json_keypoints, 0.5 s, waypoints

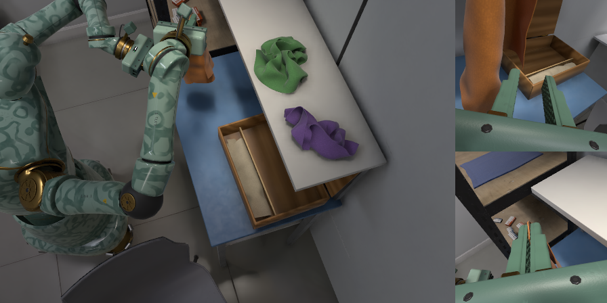R 642 -83 443, 55 74 -37, 80 -60 -1, 2. L 566 -55 246, 64 -72 -26, -75 -66 0, 29. Base. Camera 434 -704 1144, 18 35 -92, 90 -44 0
{"right": {"points": [575.3, -172.3, 487.4, 633.1, -76.4, 442.9, 650.6, -89.6, 442.7]}, "left": {"points": [489.1, 31.1, 277.8, 547.9, -71.5, 246.1, 584.1, -39.3, 246.1]}, "base": [0.0, 0.0, 0.000]}

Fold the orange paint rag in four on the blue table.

{"right": {"points": [575.6, -172.3, 487.1, 633.6, -76.6, 442.5, 650.8, -89.5, 442.3]}, "left": {"points": [525.0, 5.7, 254.8, 580.7, -100.0, 228.0, 618.1, -69.0, 227.7]}}
